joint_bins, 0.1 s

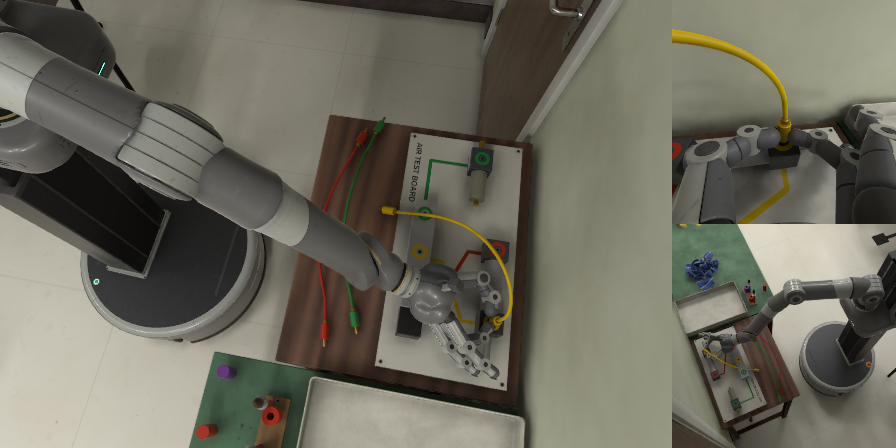R joints 17 81 12 68 6 -44 92, 937 -137 74, 93 -12 -34, -13 -99 0, 8, tips 0 -17 159, 30 94 176, 0 15 162, -30 94 176. Torso joints 872. Camera 714 -340 1008, -11 33 -94, 97 23 -3

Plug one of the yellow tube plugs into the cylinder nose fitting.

128 126 128 129 128 129 128 28 128 126 128 128 128 128 128 130 128 128 128 128 128
